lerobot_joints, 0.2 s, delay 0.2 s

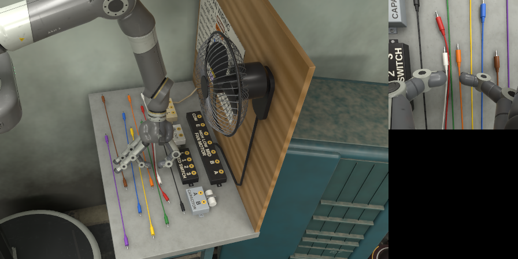R joints 6 65 8 101 136 -43 71, 516 -93 45, -16 -36 -92, -97 22 9, 19, tips 0 -22 158, 30 123 159, 0 20 160, -30 123 159. Torso joints 957. Base. Camera 222 -960 1211, 30 61 -73, 92 -37 7
{"j1.pos": 6.1, "j2.pos": 65.4, "j3.pos": 8.1, "j4.pos": 101.1, "j5.pos": 136.4, "j6.pos": -42.5, "j7.pos": 71.3, "grip.pos": 12, "thumb_x.pos": 0.0, "thumb_y.pos": -22.4, "thumb_z.pos": 157.8, "index_x.pos": 30.3, "index_y.pos": 122.9, "index_z.pos": 158.7, "middle_x.pos": 0.0, "middle_y.pos": 19.8, "middle_z.pos": 160.0, "ring_x.pos": -30.3, "ring_y.pos": 122.9, "ring_z.pos": 158.7, "t1.pos": 957.2, "forward.pos": 0.0, "left.pos": 0.0, "turn_left.pos": 0.0}

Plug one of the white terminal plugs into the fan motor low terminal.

{"j1.pos": 6.3, "j2.pos": 70.0, "j3.pos": 6.7, "j4.pos": 97.8, "j5.pos": 133.5, "j6.pos": -40.2, "j7.pos": 70.8, "grip.pos": 13, "thumb_x.pos": 0.0, "thumb_y.pos": -22.8, "thumb_z.pos": 157.8, "index_x.pos": 30.3, "index_y.pos": 125.5, "index_z.pos": 156.2, "middle_x.pos": 0.0, "middle_y.pos": 20.0, "middle_z.pos": 160.2, "ring_x.pos": -30.3, "ring_y.pos": 125.4, "ring_z.pos": 156.2, "t1.pos": 957.3, "forward.pos": 0.0, "left.pos": 0.0, "turn_left.pos": 0.0}
